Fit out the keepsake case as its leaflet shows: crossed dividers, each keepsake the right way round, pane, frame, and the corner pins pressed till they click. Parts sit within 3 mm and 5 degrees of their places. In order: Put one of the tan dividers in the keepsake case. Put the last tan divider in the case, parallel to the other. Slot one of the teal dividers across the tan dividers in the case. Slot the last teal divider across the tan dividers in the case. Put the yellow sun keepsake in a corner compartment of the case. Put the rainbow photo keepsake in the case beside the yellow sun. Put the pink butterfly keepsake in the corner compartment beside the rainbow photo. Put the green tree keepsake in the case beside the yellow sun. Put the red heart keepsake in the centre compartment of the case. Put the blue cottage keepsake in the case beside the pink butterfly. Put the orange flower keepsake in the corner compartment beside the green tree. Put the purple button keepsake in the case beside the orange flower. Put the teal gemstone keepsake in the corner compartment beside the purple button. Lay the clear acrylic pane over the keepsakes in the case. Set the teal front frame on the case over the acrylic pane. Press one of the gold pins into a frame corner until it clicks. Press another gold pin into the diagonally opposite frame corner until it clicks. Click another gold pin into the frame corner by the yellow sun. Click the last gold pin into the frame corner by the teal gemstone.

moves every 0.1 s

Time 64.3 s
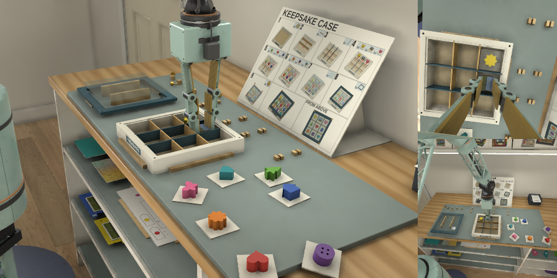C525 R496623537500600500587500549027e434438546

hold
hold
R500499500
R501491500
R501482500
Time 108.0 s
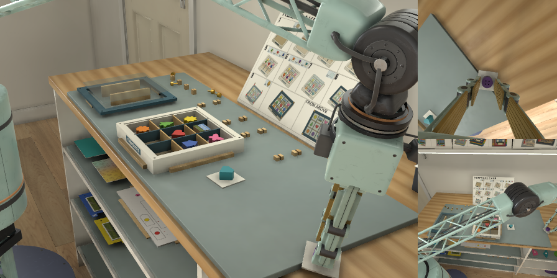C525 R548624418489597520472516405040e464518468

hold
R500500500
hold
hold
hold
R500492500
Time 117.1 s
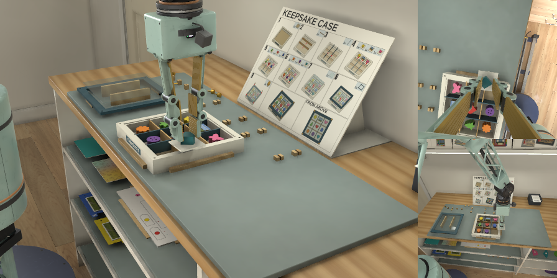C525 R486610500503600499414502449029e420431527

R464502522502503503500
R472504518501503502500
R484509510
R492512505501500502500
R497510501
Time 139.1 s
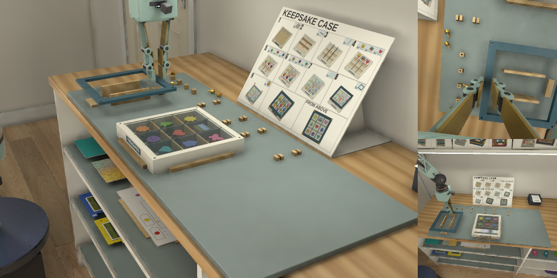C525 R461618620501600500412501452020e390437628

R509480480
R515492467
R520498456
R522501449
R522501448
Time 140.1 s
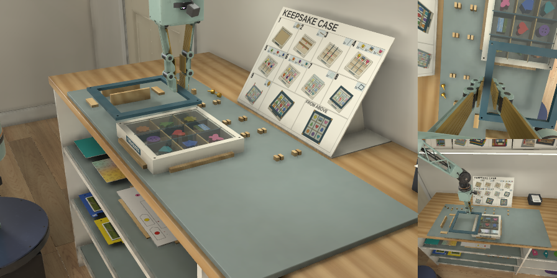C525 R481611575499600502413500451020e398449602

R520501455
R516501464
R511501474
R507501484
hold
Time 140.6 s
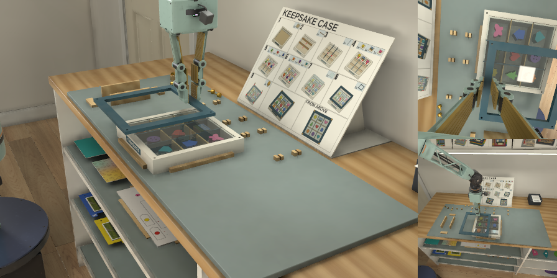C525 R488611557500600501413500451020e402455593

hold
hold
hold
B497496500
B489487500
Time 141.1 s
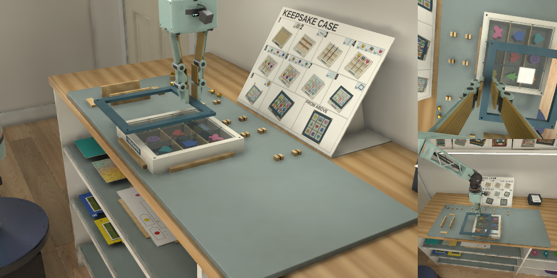C525 R488611557501600500413500451020e402455593

B480476500
B476470500
B479474500
R500499500 B488486500
hold
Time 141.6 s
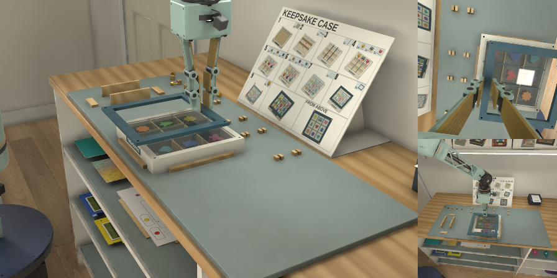C525 R496612543500600501413500451020e409456579

hold
hold
hold
hold
hold
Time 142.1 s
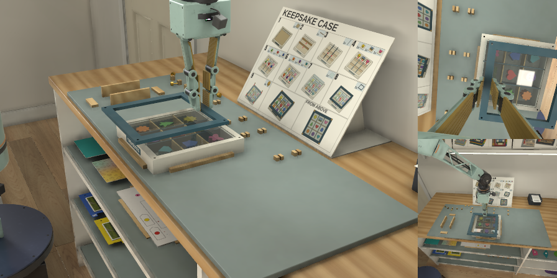C525 R496611544501600500413500451020e409455580

R508506498
R517511496
R520515495
R517512495
R511510496
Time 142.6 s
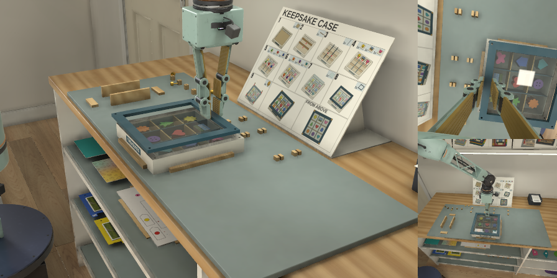C525 R502616542499600501413499451020e415462578

R506508498
R502505499
hold
hold
hold
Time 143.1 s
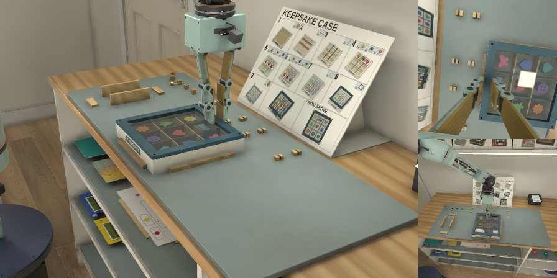C525 R504619542501600500413501451020e416464578

hold
R501500500
R501501501500500500511
hold
hold
hold
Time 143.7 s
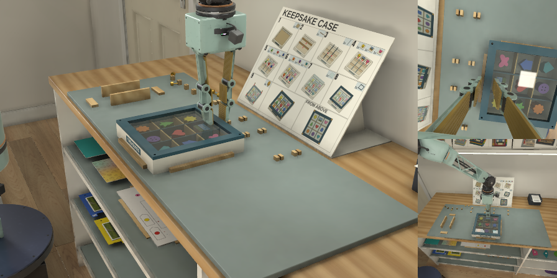C525 R504619542501600500413501451031e416464578

R500498499
R500489500
R500480500
R499479501500500500503
R499485504
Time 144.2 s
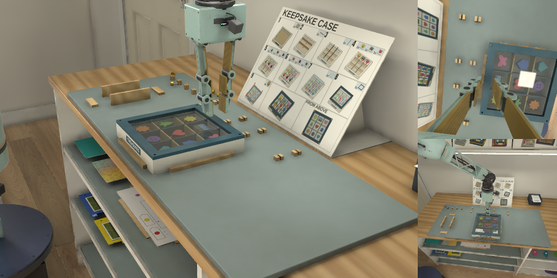C525 R504613542501600500413501451031e414461579

R499489515500496500500
R499489529500492499496
R497491543499489499500
R496494551499487500500
R496497555500486500500
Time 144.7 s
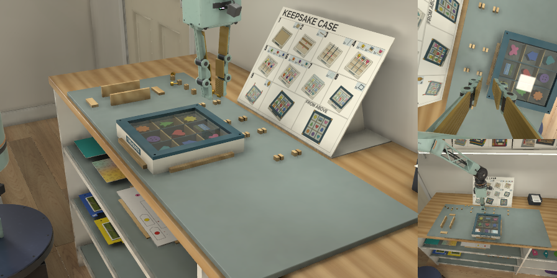C525 R503608559502600499421501439030e411454589

R497499555500485500500
R496500556501485500500
R497503557501486501500
R496504556501486501500
R496506556501485500500
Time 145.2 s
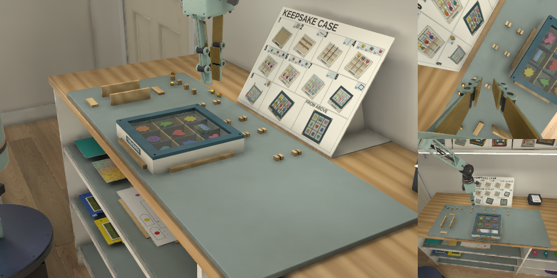C525 R501608588503600498440500420030e409449606

R496509554501485500500
R497511553501486501500
R498514546502489501500
R497516537502491502500
R498517524502494502500
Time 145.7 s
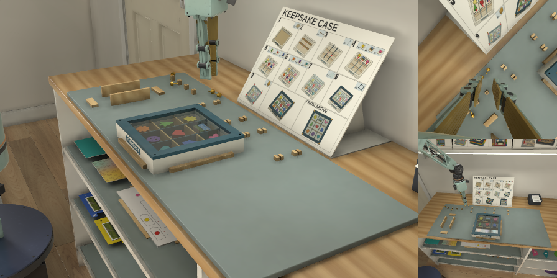C525 R500614613502600499459500409030e412449619

R500516515
R500509505
hold
R500501499501500501500
hold
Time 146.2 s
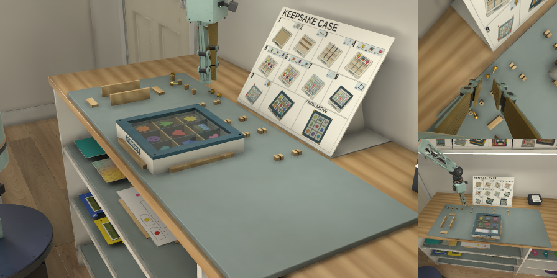C525 R500619617501600500462500408030e415452621

hold
R499507500500499499493
R500514500500498499500
R500517499500498500500
R500514499
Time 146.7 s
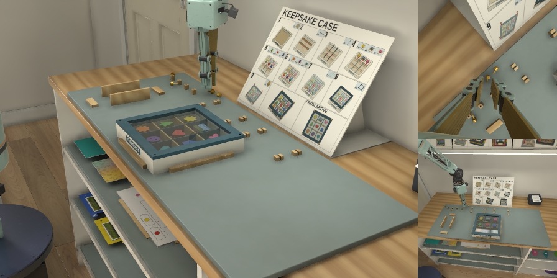C525 R499624617500600500464500407023e417454620

R500512500
R500510500
R500506500
R500502500500499500477
hold
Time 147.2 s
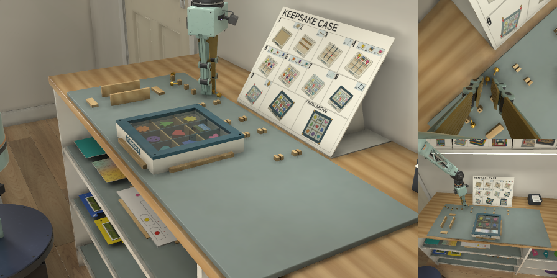C525 R499628617500600500464500407023e419457620

hold
hold
hold
hold
R500499500
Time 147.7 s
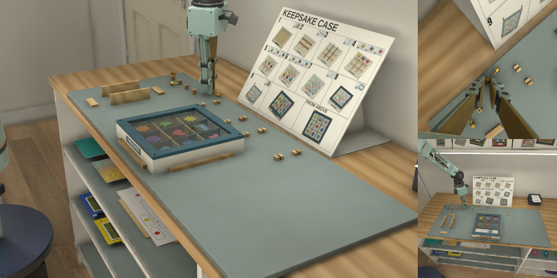C525 R499628617500600500465500406013e419457620

R499494499500501499500
R498487498500502499500
R492482493500508499500
R484481487500517499500
R474483478501527498500
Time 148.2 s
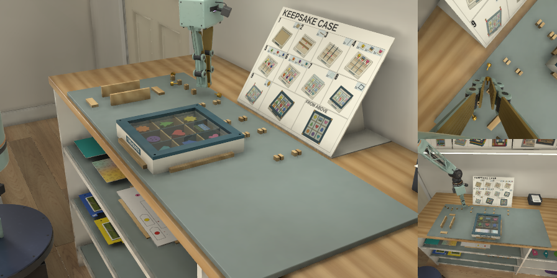C525 R495620613503600500449501414013e414451619

R467486472501534499500
R463490468501537500500
R461493467501538501500
R460497467501539501500
R460500467500539502500
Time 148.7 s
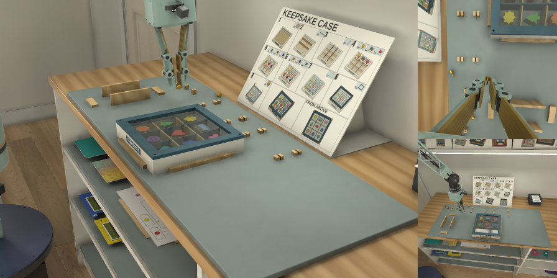C525 R475617596506600501406506467013e400440609

R461502467500538502500
R461504466500538502500
R461506466501538502500
R462508467501537503500
R466512471500531503500
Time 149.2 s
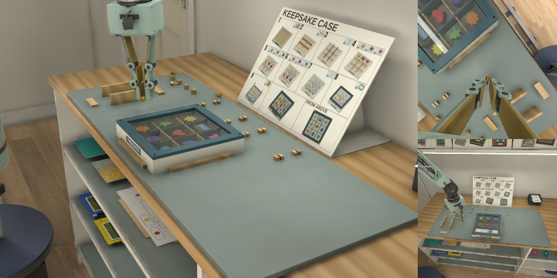C525 R455619579504600501406504535013e391435598

R473515477500524504500
R483515485499514504500
R491514491499506504500
R496513497
R499512499
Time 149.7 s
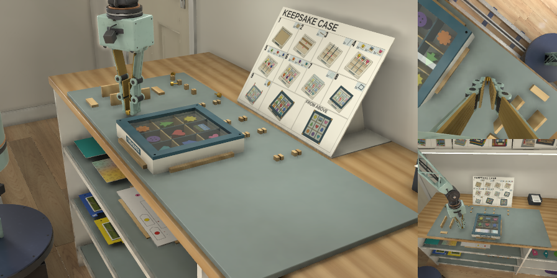C525 R448627573500600500414500552013e393439592

R500508500
R500503500500500499510
R500500500500500499508
hold
hold
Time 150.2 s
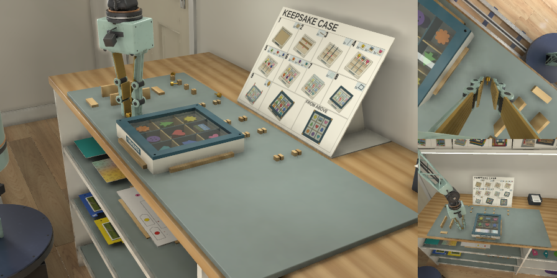C525 R448628573500600500414500552021e395440592

R500500500501500500500
R500499500505500497500
R499499498509500495500
R498498496512500493500
R498498497513500492500
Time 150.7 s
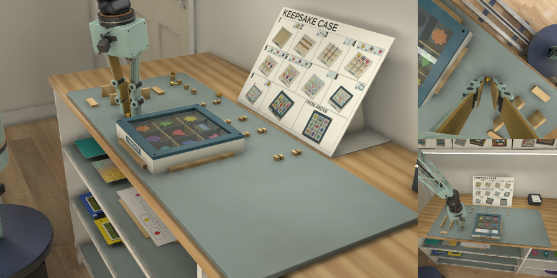C525 R447628572507599512414500552021e392439586

R498498496514500492500
R498498496514500491500
R499499496515500491500
R498498497515500491500
R499499496517500490500
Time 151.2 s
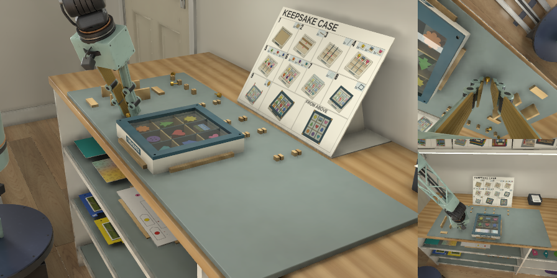C525 R446627571520593532414500552021e387442571

R497500495521500488500
R497500493525500485500
R497501493526500484500
R497502493526500484500
R498503495523500486500
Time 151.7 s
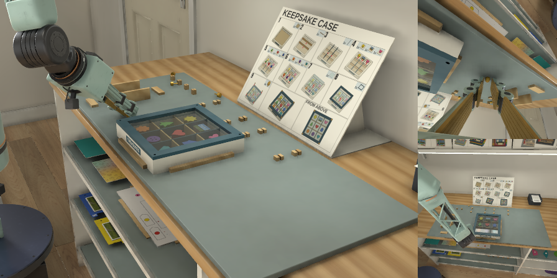C525 R445627568539564566414500551021e386459541

R498503495518501489500
R498502498512501493500
R499502498
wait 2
R499501500
R499501499500500500490
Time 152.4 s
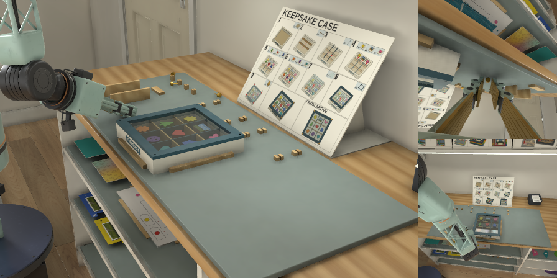C525 R444628567545550574414500552021e387472527

R499501499500500500490
R499501500499500500490
R499501500
R499501500500500500486
hold
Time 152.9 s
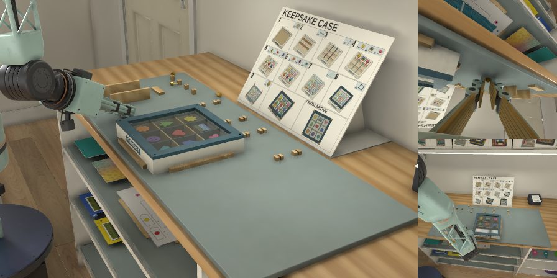C525 R444628567545550574414500552013e387472526

hold
hold
R500500500
R500494499
R502486498
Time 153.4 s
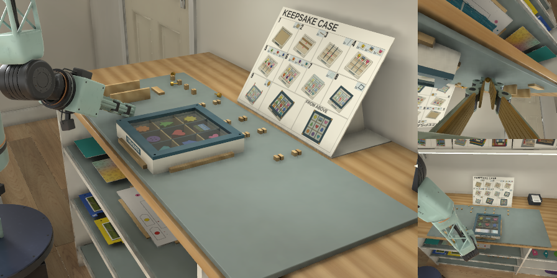C525 R444626566545550574414500551013e386471527

R510479493500497503500
R519476488502494506500
R529477481502489511500
R537480476502487515500
R541484475499487519500
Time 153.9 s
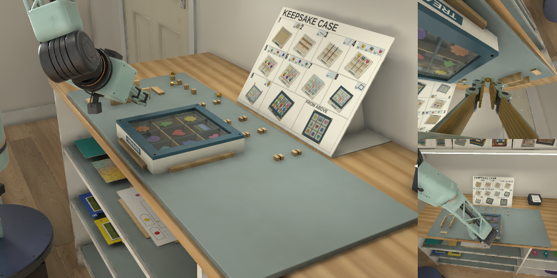C525 R457615557522556580409482537013e391468534

R541487476495489520500
R542489477491491520500
R543491477486493522500
R543492478483495523500
R542494479479498523500
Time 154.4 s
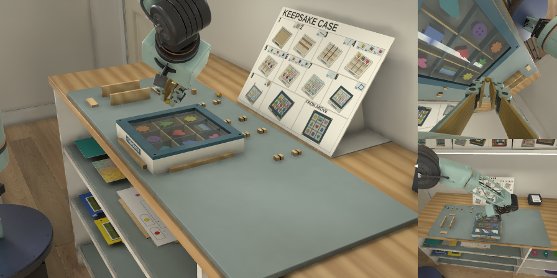C525 R477609546487571569416455530013e411480544

R542495478476500523500
R542497478473503522500
R541498479471506520500
R539500480469508518500
R537501481468510516500
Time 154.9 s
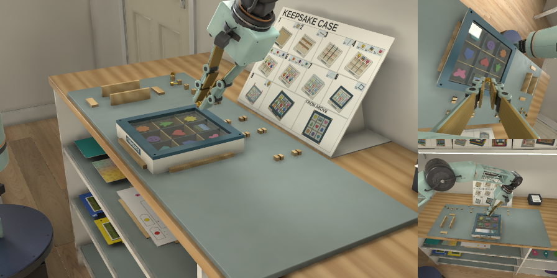C525 R500606533458586530443450565013e432499557

R535503482468512513500
R532503483469513510500
R530504484470513507500
R527506485473512505500
R524507486475512503500
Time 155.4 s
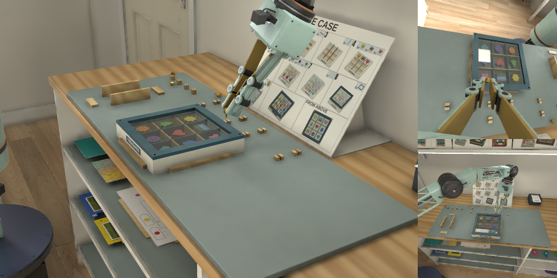C525 R516607524450587498468484593013e447525568

R520509488481509500500
R517511490487506498500
R511513492493502498500
R506514496
R502510499
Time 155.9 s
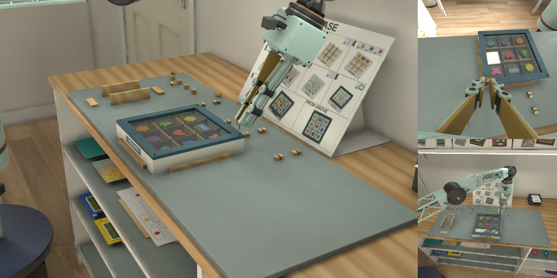C525 R522613520452587488475500597013e452543570

hold
R500501500
hold
hold
hold
R500502500
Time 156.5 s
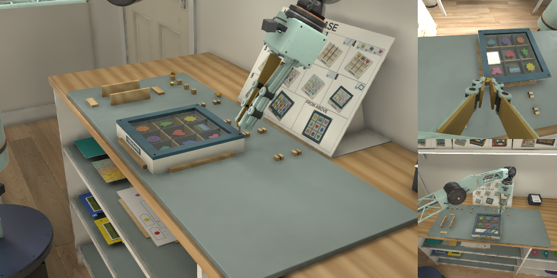C525 R522613520451587488475500597013e452543571

R500504500
R500505500
R501504500500501499500
R501504500
R500504500
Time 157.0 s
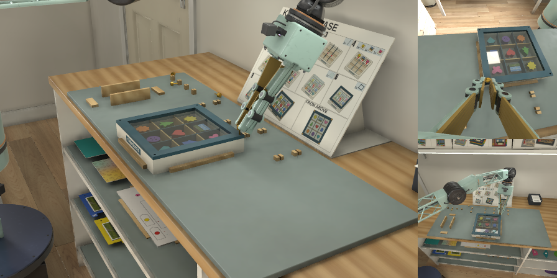C525 R522616520452587488476500597013e452543570

hold
hold
hold
R500504500
R500506500
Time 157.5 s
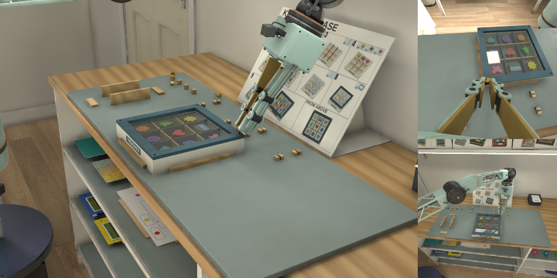C525 R522616520452587488476500597013e452541570

R500508500
R500508500
R500509500
R500510500
hold
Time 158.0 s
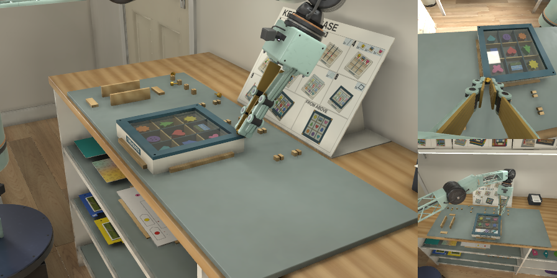C525 R522618520452587488476500597013e452542571

hold
hold
R500504500
R500501500500500500510
R500501500500500500509
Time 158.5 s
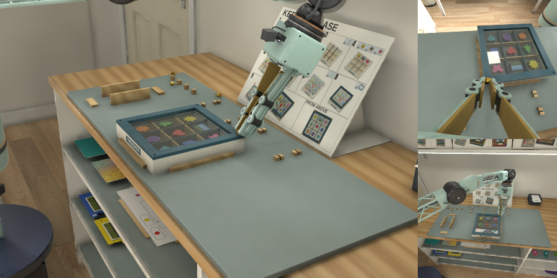C525 R522619520451587488476500597013e452542571

hold
hold
hold
hold
R500499500500500500504
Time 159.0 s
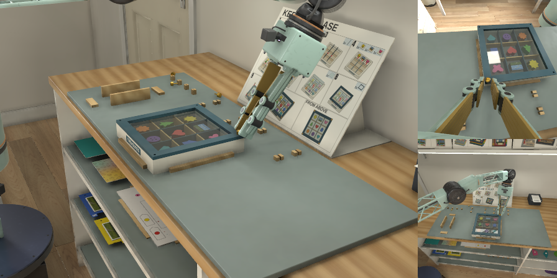C525 R522619520452587488476500597022e452542571

R500491500
R500482500
R500481502501499500500
R499487505502497501504
R497491513507491502500
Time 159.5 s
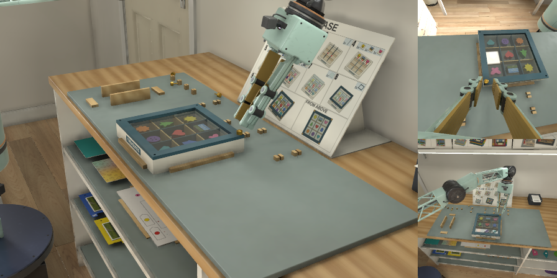C525 R522612521452587488474499597030e452540571

R496491521512483502500
R495491530517476501500
R494494537521473500500
R493494541522471498500
R493494543523470497500
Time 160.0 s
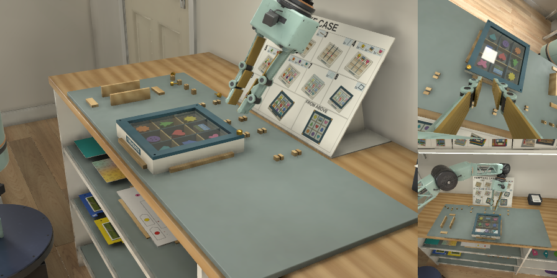C525 R519609539454589495433469567030e448516578

R493494547523470495500
R493497548523470494500
R491497549523470493500
R492499551522470492500
R491500552521470491500
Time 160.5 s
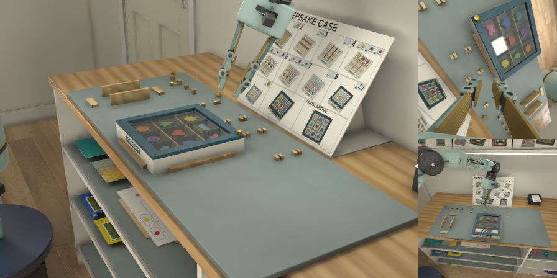C525 R514608565462592506408462505030e440492588

R491500553521470490500
R491502553520470489500
R491503554519470489500
R491505554517471489500
R492508552516472488500
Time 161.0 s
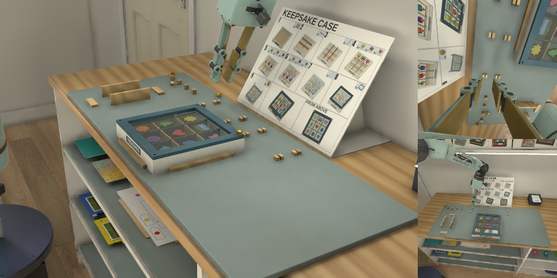C525 R509610594473595517417486445030e431474598

R492512547514476490500
R494514539510482493500
R497516527506490497500
R499514516504496500500
R500509506
